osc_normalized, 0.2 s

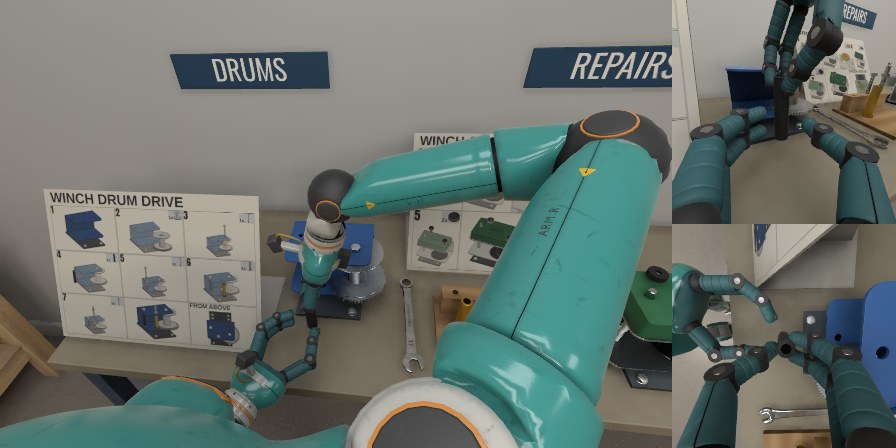R 406 -146 119, 6 24 -97, 98 -19 2, 9, tips 0 -14 144, 12 14 146, -12 11 146. L 375 -123 76, 79 -61 0, -61 -79 -1, 38, tips 0 28 145, 12 -27 147, -12 -27 147. Base. Camera -11 -182 648, 75 -4 -66, -10 -99 -6

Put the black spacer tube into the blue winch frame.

[0.002, 0.005, 0.010, -0.039, -0.096, 0.001, 1.00, 0.000, 0.000, 0.000, 0.000, 0.000, 0.000, 0.000, 0.000, 0.000, 0.000, 0.000, 0.000, 0.000, 0.000, 0.000, 0.40, 0.000, 0.000, 0.000, 0.000, 0.000, 0.000, 0.000, 0.000, 0.000, 0.000, 0.000, 0.000]
